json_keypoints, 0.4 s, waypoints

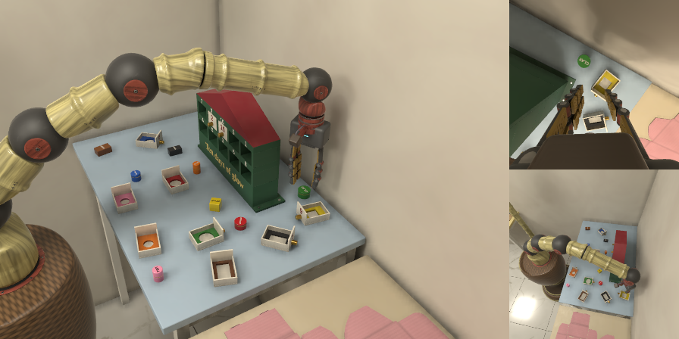R 705 -399 123, 2 2 -100, 21 -98 -1, 45. Base. Camera -149 -967 881, 61 54 -59, 67 -74 1
{"arm": {"points": [702.7, -401.3, 242.7, 698.0, -367.4, 123.1, 711.5, -431.4, 122.4]}, "base": [0.0, 0.0, 0.000]}

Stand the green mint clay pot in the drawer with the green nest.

{"arm": {"points": [766.7, -358.5, 193.3, 758.5, -327.3, 73.2, 775.6, -390.4, 73.4]}, "base": [0.3, 0.0, 0.000]}
